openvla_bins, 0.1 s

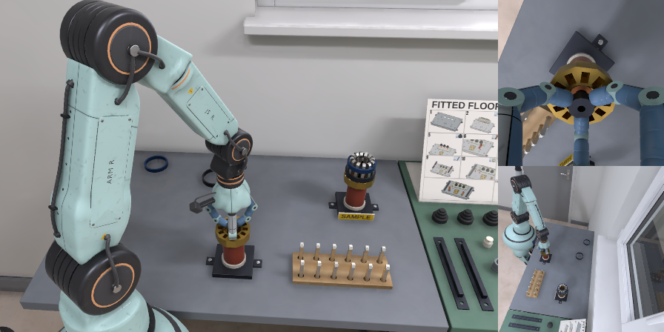R -39 149 1052, 1 79 62, -6 -61 79, 22, tips 0 -19 131, 17 9 131, -16 10 132. Base. Camera 1755, -1 -79 -62

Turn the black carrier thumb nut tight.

128 128 128 128 164 156 13 128 128 128 128 128 128 128 128 128 128 128 128
